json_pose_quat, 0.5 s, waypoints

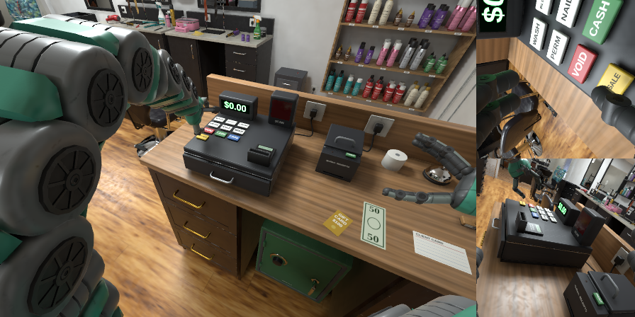R 364 -370 1174, 70 71 -7, 66 -62 43, 126, tips 0 -75 146, 12 74 147, -12 74 147. L 702 125 1086, 70 -9 -71, -70 10 -71, 63, tips 0 41 146, 12 -39 147, -12 -39 147. Camera 33 0 1498, 74 0 -67, 0 -100 0
{"right": {"position": [0.364, -0.370, 1.174], "rotation": [0.117, -0.598, -0.421, -0.672], "gripper": 0.126, "thumb": [0.000, -0.075, 0.146], "index": [0.012, 0.074, 0.147], "middle": [-0.012, 0.074, 0.147]}, "left": {"position": [0.702, 0.125, 1.086], "rotation": [0.252, -0.608, 0.696, -0.287], "gripper": 0.063, "thumb": [0.000, 0.041, 0.146], "index": [0.012, -0.039, 0.147], "middle": [-0.012, -0.039, 0.147]}}

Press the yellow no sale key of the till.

{"left": {"position": [0.708, 0.128, 1.056], "rotation": [0.252, -0.609, 0.695, -0.288], "thumb": [0.000, 0.041, 0.145], "index": [0.012, -0.039, 0.146], "middle": [-0.012, -0.039, 0.146]}}
